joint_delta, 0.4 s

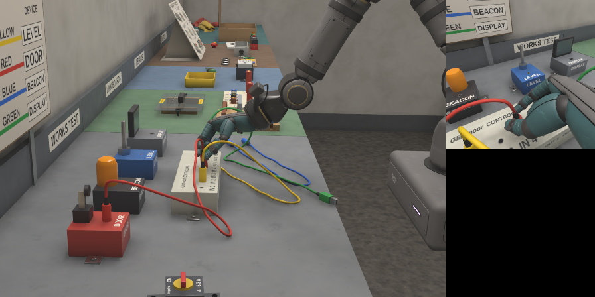R joints 39 30 21 125 -25 -27 66, 542 -75 942, 51 54 -67, 70 -71 -4, 5, tips 13 27 105, 13 52 106, 6 37 62. Torso joints 588. Base. Camera 474 1023 1290, 3 -96 -29, -100 -3 1

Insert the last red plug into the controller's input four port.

R508491505503492505508501t500500500i500500500m500500500 B500500500
